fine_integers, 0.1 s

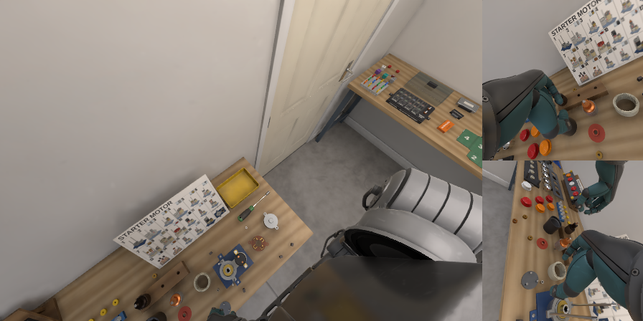R 110 159 194, 11 -11 -99, 69 72 0, 39, tips 15 10 124, 15 84 126, 6 43 74, -10 40 66. L 220 310 232, 0 0 -100, -100 0 0, 6, tips 18 -32 107, 18 -62 108, 7 -44 74, -10 -40 66. Base. Camera 200 -46 1026, 28 -32 -90, -75 -66 0
10968,15934,19396,11113,27793,-893,3894,1476,975,12420,1503,8404,12571,648,4333,7400,-983,4033,6617,22048,30987,23248,-22191,22230,15,583,1787,-3213,10662,1801,-6220,10820,654,-4372,7380,-998,-4031,6591,0,0,0

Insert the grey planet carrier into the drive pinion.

10320,16610,14905,11871,27530,-927,3884,1520,994,12420,1488,8338,12554,646,4331,7407,-982,4033,6626,22093,30949,23252,-22191,22236,-10,573,1823,-3235,10657,1737,-6220,10816,652,-4379,7397,-996,-4003,6572,-10,-21,0
